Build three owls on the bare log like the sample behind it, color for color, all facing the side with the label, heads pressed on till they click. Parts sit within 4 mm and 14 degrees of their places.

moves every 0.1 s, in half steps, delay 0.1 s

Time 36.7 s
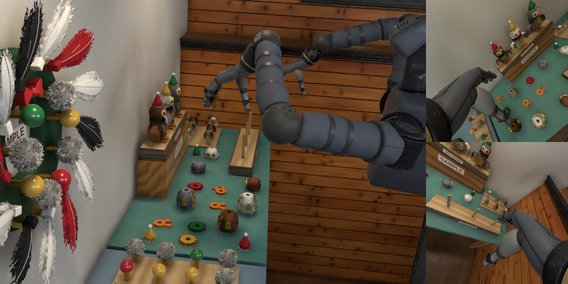C521 R580627720500600500406500535096t515488623i521606624m504606625r487607622l472604602e681558709 L517607605500600500594500465096t515512623i521394624m504394625r487393622l472396602e543592522

hold
R500496500 L500496500
R500486500e500486500 L500486500e500486500
R500472500e500470500 L500474500e500472500
R502460499e500460500 L502462499e500462500
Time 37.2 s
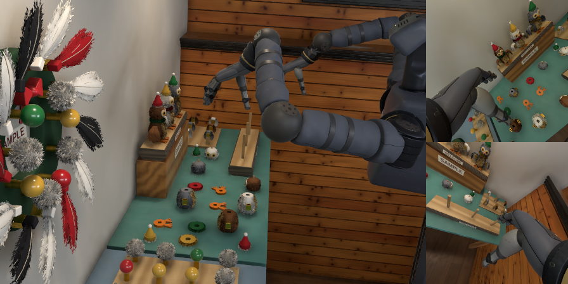C521 R580624720500600500406500535096t515488623i521606624m504606625r487607622l472604602e681557709 L516605605500600500594500465096t515512623i521394624m504394625r487393622l472396602e543590522

R502452499e502458499 L501452497e501456502
R500450500e502458499 L500448500e501454502
R500454500e500460500 L500454500e501456502
R500458500e500460500 L500460500e500460500
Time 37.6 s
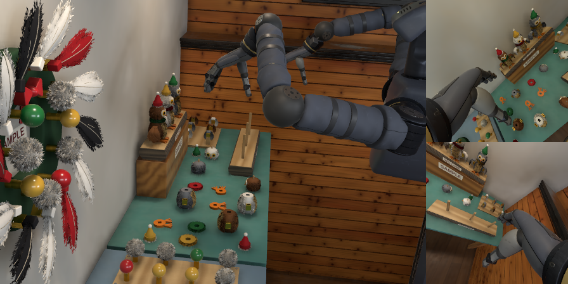C521 R581614720500600500406500535096t515488623i521606624m504606625r487607622l472604602e682548708 L517595605500600500594500465096t515512623i521394624m504394625r487393622l472396602e543581522

R500460500e500460500 L500460500e500460500
R500460500e500460500 L500460500e500460500
R500460500e500460500 L500460500e500460500
R500460500e500460500 L500460500e500460500
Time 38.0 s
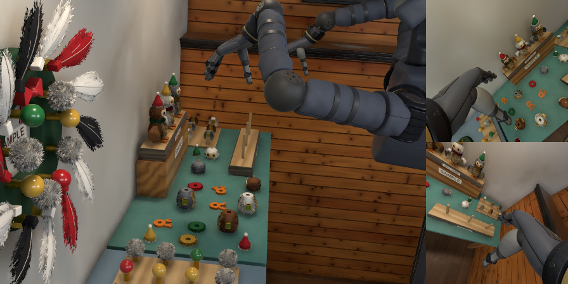C521 R581605720500600500406500535096t515488623i521606624m504606625r487607622l472604602e682539708 L516586605500600500594500465096t515512623i521394624m504394625r487393622l472396602e543572522

R500462500e500460500 L500462500e500460500
R500462500e500460500 L502462499e500460500
R499460498e500460500 L502460499e500460500
R499460498e500460500 L500458500e500460500
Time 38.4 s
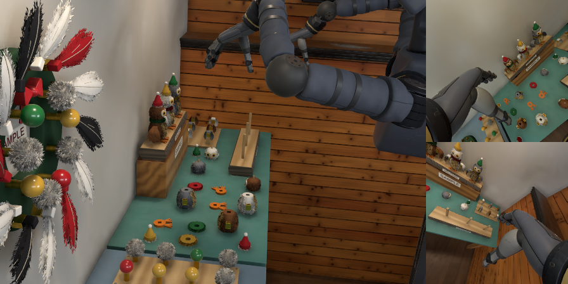C521 R580597720500600500406500535096t515488623i521606624m504606625r487607622l472604602e682531708 L517577605500600500594500465096t515512623i521394624m504394625r487393622l472396602e543563522

R500464500e498460501 L500464500e500462500
R500476500e498464501 L500476500e499470496
R500490500e498480501 L500490500
hold
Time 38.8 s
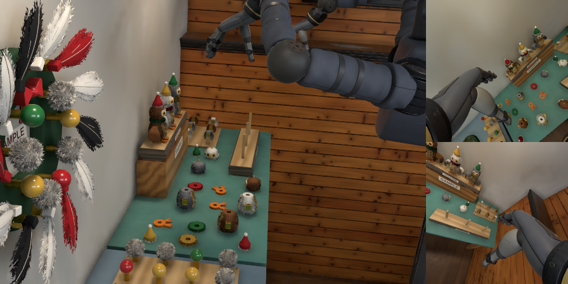C521 R580590720500600500406500535096t515488623i521606624m504606625r487607622l472604602e681522709 L517570605500600500594500465096t515512623i521394624m504394625r487393622l472396602e543555522

hold
hold
hold
R502498499
B500500504
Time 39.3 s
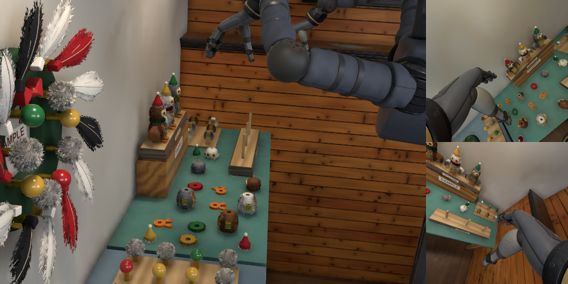C521 R580590720500600500406500535096t515488623i521606624m504606625r487607622l472604602e681522709 L517571605500600500594500465096t515512623i521394624m504394625r487393622l472396602e543555522

B500500512
L499500498 B500500523
R497500497 B500500533
L498500494 B500500541
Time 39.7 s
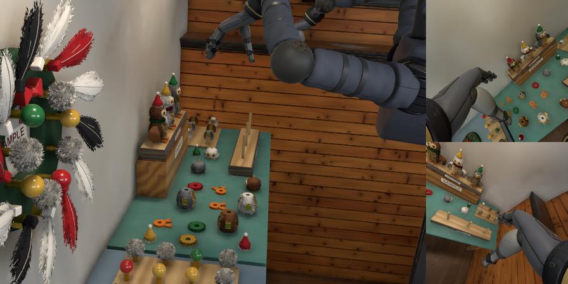C521 R576590717500600500405500532096t515488623i521606624m504606625r487607622l472604602e677522709 L516570600500600500595500468096t515512623i521394624m504394625r487393622l472396602e546555518

L499500494 B500500549
R500498498 B500500556
R500498498 B500500563
B500500568
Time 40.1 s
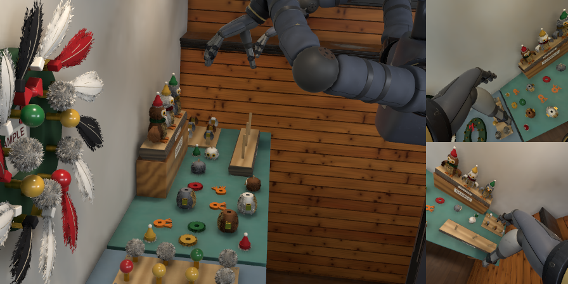C521 R558590704500600500402500518096t515488623i521606624m504606625r487607622l472604602e659522711 L516571579500600500598500482096t515512623i521394624m504394625r487393622l472396602e557555502

B500500573
L500500496 B500500576
R500498498 B500500579
B500500580
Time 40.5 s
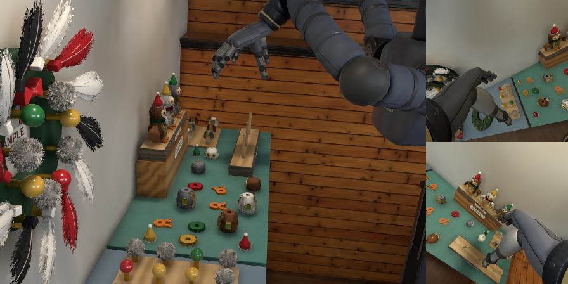C521 R535590679500600500400500496096t515488623i521606624m504606625r487607622l472604602e632521708 L521571548500600500600500504096t515512623i521394624m504394625r487393622l472396602e578555482

B500500581
B500500579
B500500577
B500500574
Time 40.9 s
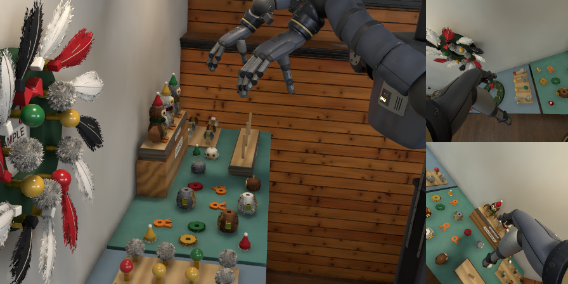C521 R516590646500600500404500472096t515488623i521606624m504606625r487607622l472604602e604521698 L535571516500600500596500528096t515512623i521394624m504394625r487393622l472396602e606555466

B500500570
B500500563
B500500557
R501500503 L501498503 B500500550
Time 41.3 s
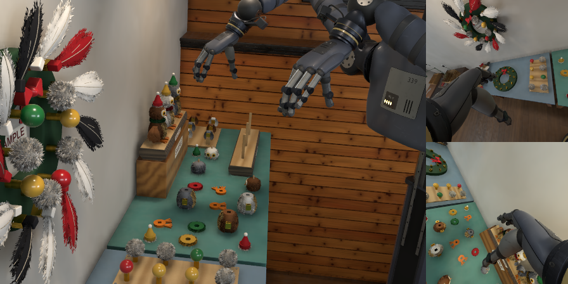C521 R507590615500600500412500452096t515488623i521606624m504606625r487607622l472604602e581521684 L553571491500600500588500548096t515512623i521394624m504394625r487393622l472396602e633555458

B500500542
R500500503 B500500532
L498500503 B500500524
B500500514
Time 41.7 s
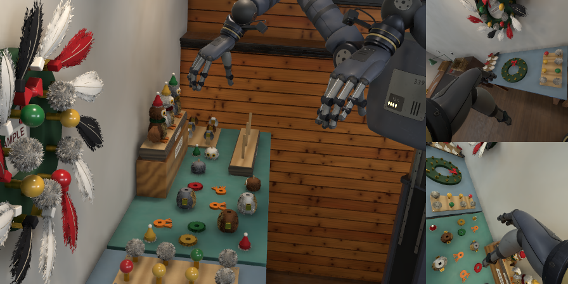C521 R505590595500600500419500441096t515488623i521606624m504606625r487607622l472604602e569521673 L566570478500600500581500559096t515512623i521394624m504394625r487393622l472396602e650555456

R499500504 L497500503 B500500506
hold
hold
hold
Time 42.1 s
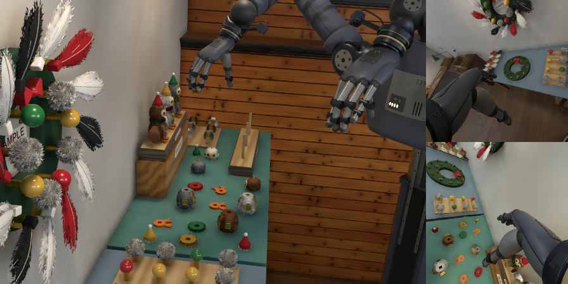C521 R505590591500600500421500439096t515488623i521606624m504606625r487607622l472604602e567522671 L569571476500600500579500561096t515512623i521394624m504394625r487393622l472396602e654555456

R501500498
hold
hold
hold
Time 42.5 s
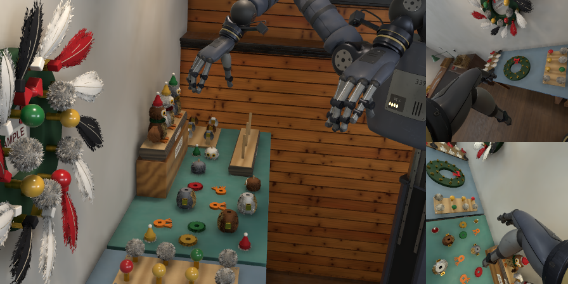C521 R505590591500600500421500439096t515488623i521606624m504606625r487607622l472604602e567522671 L569571476500600500579500561096t515512623i521394624m504394625r487393622l472396602e654555456

hold
R502502501
R502506504
R503512505501498498500e492520512
R503518508503496497500e486534520
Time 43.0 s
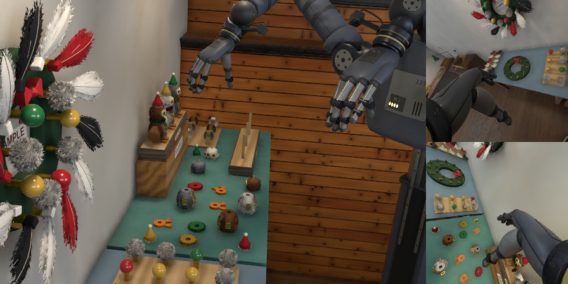C521 R505591592500600500421500439096t515488623i521606624m504606625r487607622l472604602e567522671 L569571476500600500579500561096t515512623i521394624m504394625r487393622l472396602e654555456

R504524511501494496500e485540524
R505532512501492496500e484546525
R509538511503492497500e482556527
R511542509503490497500e479568527
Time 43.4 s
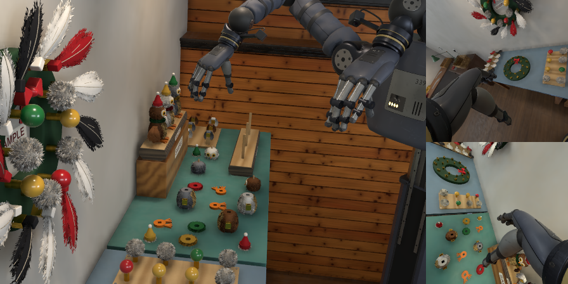C521 R506597594503600502424503435096t515488623i521606624m504606625r487607622l472604602e564530676 L569570477500600500579500561096t515512623i521394624m504394625r487393622l472396602e654555456

R512546508503490497500e478578526
R513550503503488497500e478586523
R516552500503488497500e477594517
R518554494503486497500e478602513
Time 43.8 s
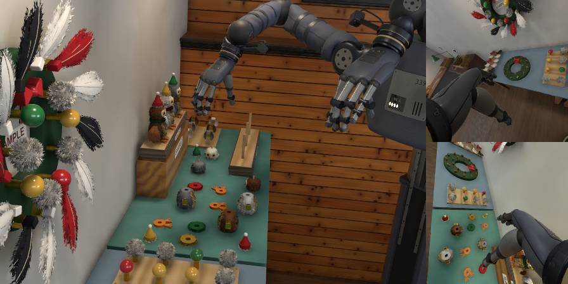C521 R509608595505600504430507429096t515488623i521606624m504606625r487607622l472604602e560547682 L569571476500600500579500561096t515512623i521394624m504394625r487393622l472396602e654555456

R519554487503486497500e479608506
R521554481501486498500e483614496
R522552477500486500500e486616488
R525548471500486500500e490614481
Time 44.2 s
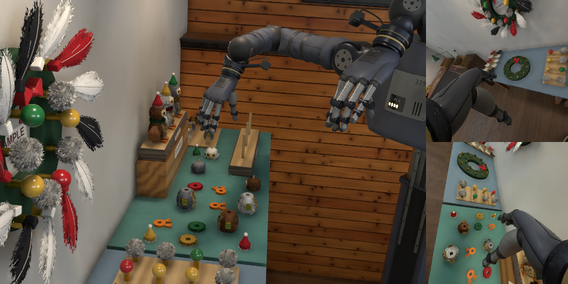C521 R514620593507600506438508422096t515488623i521606624m504606625r487607622l472604602e555571684 L569570476500600500579500561096t515512623i521394624m504394625r487393622l472396602e654555456

R526542464500486503500e490614468
R527540460500486503500e496612462
R528534455497488503500e499606455
R527526452497490503500e502598449
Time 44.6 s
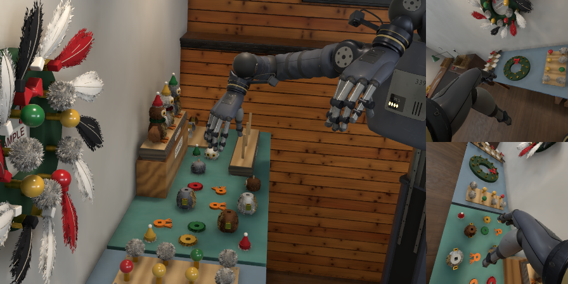C521 R519629584505600506446507416096t515488623i521606624m504606625r487607622l472604602e554596677 L569570476500600500579500561096t515512623i521394624m504394625r487393622l472396602e654555456

R528522455497490503500e507592443
R528516455497490503500e509584440
R528512455497492503500e511574438
R526508457497494503500e512564439
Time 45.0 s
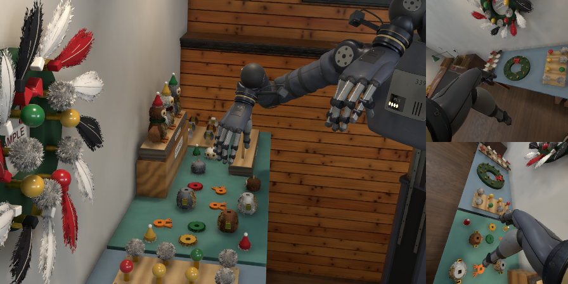C521 R526634573502600504453504412096t515488623i521606624m504606625r487607622l472604602e555620662 L569570476500600500579500561096t515512623i521394624m504394625r487393622l472396602e654555456

R525504461496494502500e514554444
R523502464e511546447
R520500470497496500500e512538452
R516498475e510530461
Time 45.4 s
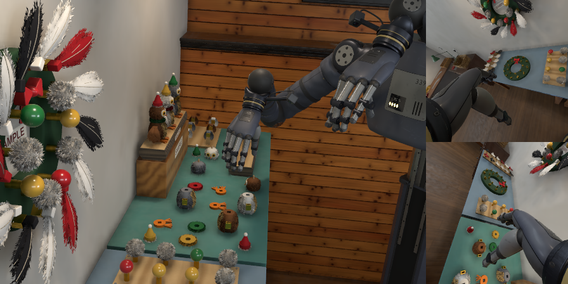C521 R531634565501600501456501410096t515488623i521606624m504606625r487607622l472604602e558630650 L569571476500600500579500561096t515512623i521394624m504394625r487393622l472396602e654555456

R513498482499498502500e509522468
R509498487499498502500e508516478
R506500492e505510488
R503500497
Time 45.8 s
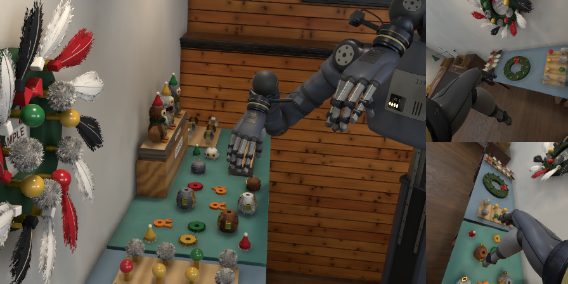C521 R533634562500600500457500410096t515488623i521606624m504606625r487607622l472604602e560634645 L569571476500600500579500561096t515512623i521394624m504394625r487393622l472396602e654555456

hold
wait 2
E487503
E461509
E426517
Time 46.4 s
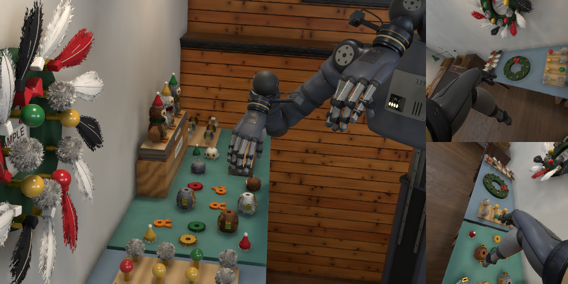C521 R533634562500600500457500410096t515488623i521606624m504606625r487607622l472604602e559634644 L569570476500600500579500561096t515512623i521394624m504394625r487393622l472396602e654555456

E395524
E374528
E368530
E378528
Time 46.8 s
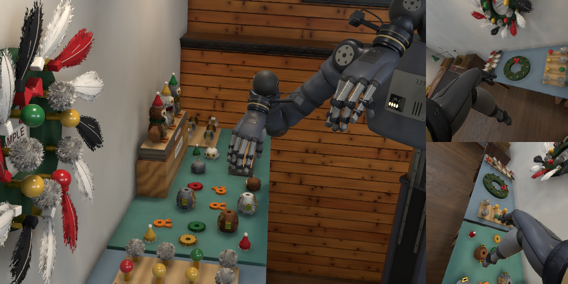C521 R533634562500600500457500410096t515488623i521606624m504606625r487607622l472604602e559634644 L569570476500600500579500561096t515512623i521394624m504394625r487393622l472396602e654555456

E402522
E437514
hold
hold
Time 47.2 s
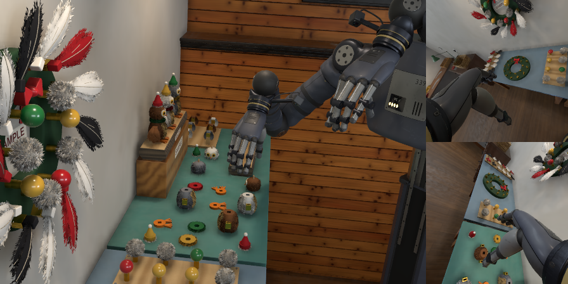C521 R533634562500600500457500410096t515488623i521606624m504606625r487607622l472604602e559634644 L569570476500600500579500561096t515512623i521394624m504394625r487393622l472396602e654555456

hold
hold
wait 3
Ri499500500m500496500
Ri497500500m500476497r500484501l500495502
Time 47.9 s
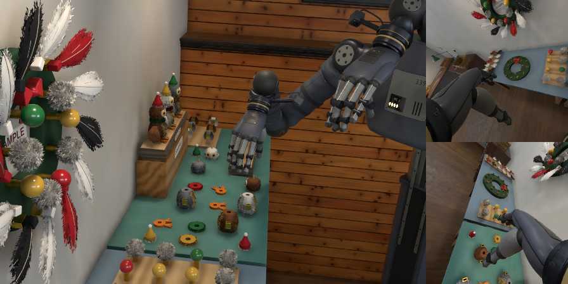C521 R533634562500600500457500410096t515488623i521606624m504606625r487607622l472604602e559634644 L569570476500600500579500561096t515512623i521394624m504394625r487393622l472396602e654555456

Ri496500500m501450480r500456492l502471507
Ri495500500m502446456r502439465l506443491
Rm502468457r503454448l507443463
Rm501489475l504469455
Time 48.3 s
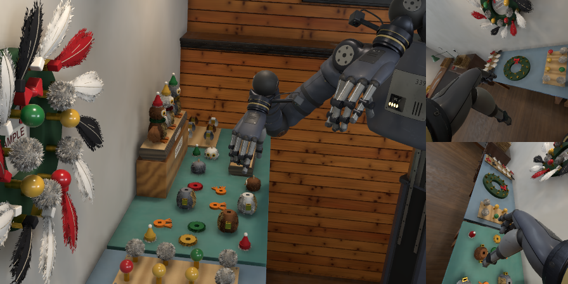C521 R533634562500600500457500410077t515488623i517605624m505555603r488559610l474570608e559634644 L569570476500600500579500561096t515512623i521394624m504394625r487393622l472396602e654555456

Rr501497482l500493469
Rm500499495l500500490
Rr500501496l501501495
R499498504500502500500t500505502i500490502r500501496
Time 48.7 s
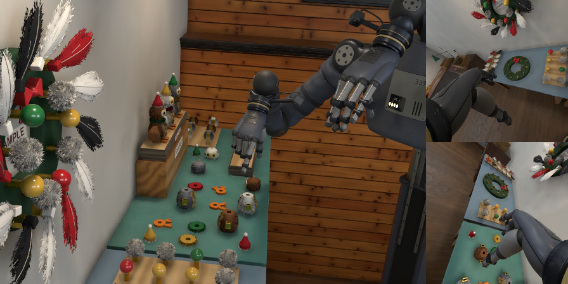C521 R533634562500600500457500410072t515488623i515605624m506544577r490539570l478538562e559634644 L569570476500600500579500561096t515512623i521394624m504394625r487393622l472396602e654555456

R495496517498506498500t500512501i500483498
R491502536497514495500i500484496
R484526564494524491500t500511499i500487488
R480550585492532489500t500510494i501489485
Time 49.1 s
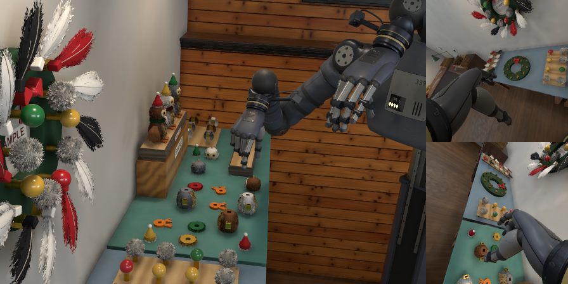C521 R532634566502600499452500412053t515498624i515588622m506544574r490540566l479539559e561634648 L569571476500600500579500561096t515512623i521394624m504394625r487393622l472396602e654555456

R477566598489536488500t500512486i500496492e603520575
R477572598488536490500t501511484i501497494e614522559
R477578598490536490500t499504491i500499498e613518545
R476582596490536490500t499500499i500500499
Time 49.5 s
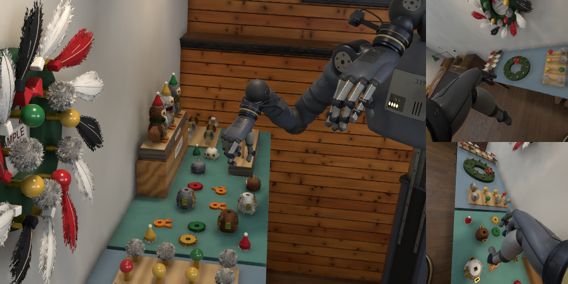C521 R527647585509599489432498427033t516513612i516579610m506544574r490540566l479539559e582638663 L569570477500600500579500561096t515512623i521394624m504394625r487393622l472396602e654555456

R478582594488536492500t500507498i501494498m500500499r500500498l500500499
R478582594489536494500t501502498i500501501m500499500r499500500l500500501
R478584594489536494500t501508497i501494498m500500499r500500499l500500499
R479586592487534494500t500498499i499502500m500500501r500500501l500500501
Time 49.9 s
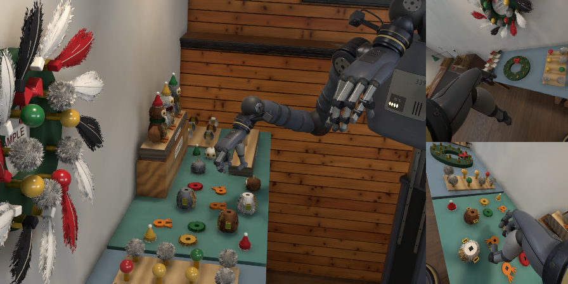C521 R522665606511597477414498448026t516518608i516575607m506544574r490540565l479539559e603640668 L569571476500600500579500561096t515512623i521394624m504394625r487393622l472396602e654555456

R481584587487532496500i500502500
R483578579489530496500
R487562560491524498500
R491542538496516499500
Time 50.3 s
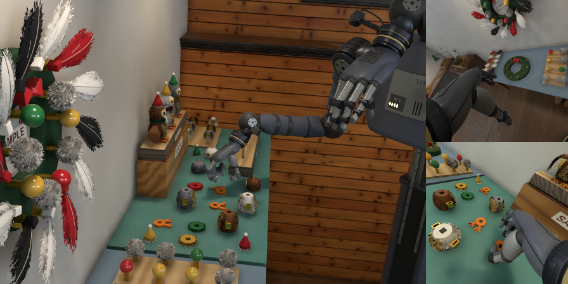C521 R518683625508593465404498471028t516517607i516577608m506544574r490540566l479539560e614641666 L569570476500600500579500561096t515512623i521394624m504394625r487393622l472396602e654555456

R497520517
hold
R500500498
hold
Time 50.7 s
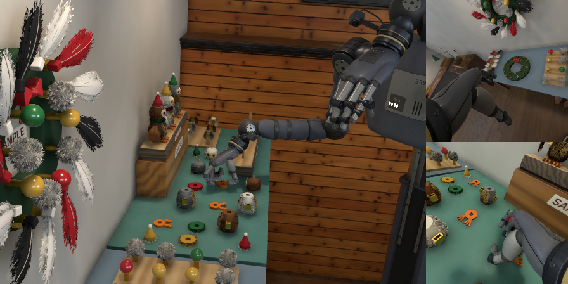C521 R517688630506593463402498478029t516516607i516577608m506544574r490540566l479539560e615642665 L569570476500600500579500561096t515512623i521394624m504394625r487393622l472396602e654555456

R500498502
R502492512
R505488524
R506490542e509490515
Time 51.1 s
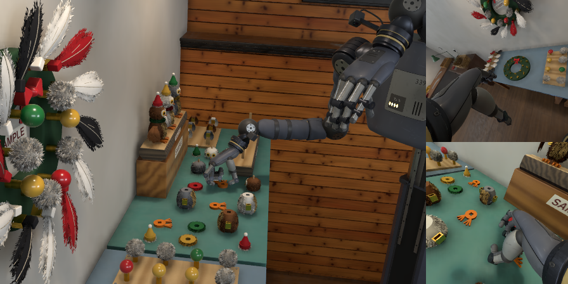C521 R517688631506593463402498478029t516516607i516577608m506544574r490540566l479539560e616642666 L569571476500600500579500561096t515512623i521394624m504394625r487393622l472396602e654555456

R509498553500498500500e511488516
R509508545
R506514529
R503510514
